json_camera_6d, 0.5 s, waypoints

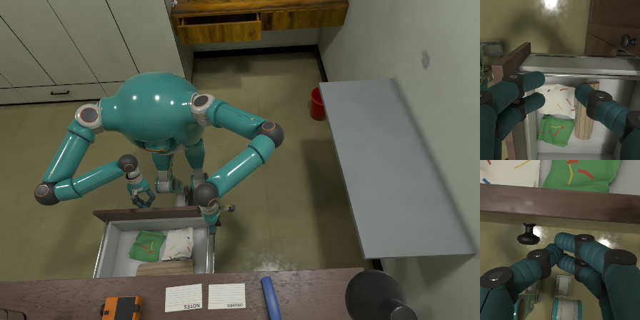R -413 197 1196, 10 79 61, -99 16 -5, 0, tips 0 -6 145, 12 3 146, -12 3 146. L -95 229 1001, 3 53 84, 2 84 -54, 28, tips 0 23 145, 12 -22 146, -12 -22 147. Base. Camera 1840, -5 -53 -85
{"right": {"position": [-0.413, 0.197, 1.196], "rotation": [0.131, 0.594, -0.794, -0.987, 0.157, -0.045], "gripper": 0.000, "thumb": [0.000, -0.006, 0.145], "index": [0.012, 0.003, 0.146], "middle": [-0.012, 0.003, 0.146]}, "left": {"position": [-0.095, 0.229, 1.001], "rotation": [0.999, -0.036, -0.016, 0.021, 0.844, -0.535], "gripper": 0.028, "thumb": [0.000, 0.023, 0.145], "index": [0.012, -0.022, 0.146], "middle": [-0.012, -0.022, 0.147]}, "base": [0.000, 0.000, 0.000]}

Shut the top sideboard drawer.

{"right": {"position": [-0.413, 0.207, 1.204], "rotation": [0.131, 0.580, -0.804, -0.987, 0.156, -0.048], "gripper": 0.000, "thumb": [0.000, -0.004, 0.144], "index": [0.012, 0.002, 0.146], "middle": [-0.012, 0.002, 0.146]}, "left": {"position": [-0.095, 0.229, 1.001], "rotation": [0.999, -0.035, -0.016, 0.021, 0.844, -0.535], "gripper": 0.028, "thumb": [0.000, 0.023, 0.145], "index": [0.012, -0.023, 0.147], "middle": [-0.012, -0.022, 0.147]}, "base": [0.000, 0.000, 0.000]}
